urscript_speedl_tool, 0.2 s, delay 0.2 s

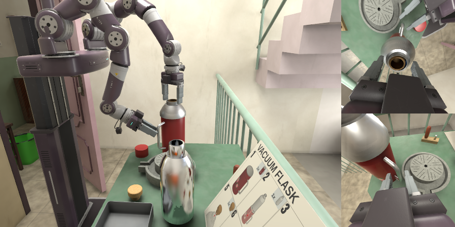R -85 388 868, 82 57 6, 7 0 -100, 36. L 2 259 939, -1 100 1, -73 -1 69, 78. Base. Camera 539, -1 33 94, 100 2 0

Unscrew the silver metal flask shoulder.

speedl(in_tool([-0.002, -0.002, 0.028, 0.00, 0.00, 0.00]), a=5) # right
rq_move(158) # right
speedl(in_tool([0.002, -0.002, 0.003, 0.00, 0.00, 0.00]), a=5) # left
rq_move(44) # left
set_base([0.000, 0.000, 0.00])
